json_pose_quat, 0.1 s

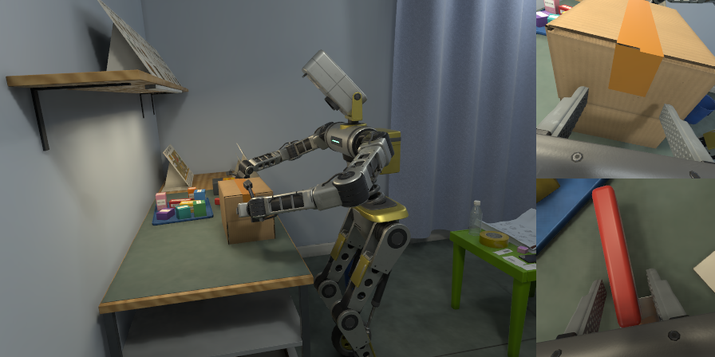R 514 -407 22, 38 -22 -90, -50 -87 0, 48. L 479 91 143, 3 -94 -34, -100 -3 0, 83. Base. Camera 618 1328 556, -16 -96 -23, -98 18 -6
{"right": {"position": [0.514, -0.407, 0.022], "rotation": [0.059, 0.942, -0.249, 0.218], "gripper": 0.048}, "left": {"position": [0.479, 0.091, 0.143], "rotation": [0.398, 0.587, -0.570, 0.414], "gripper": 0.083}, "base": [0.000, 0.000, 0.000]}

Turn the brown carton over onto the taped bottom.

{"right": {"position": [0.498, -0.398, 0.062], "rotation": [0.059, 0.941, -0.249, 0.219]}, "left": {"position": [0.478, 0.091, 0.143]}}
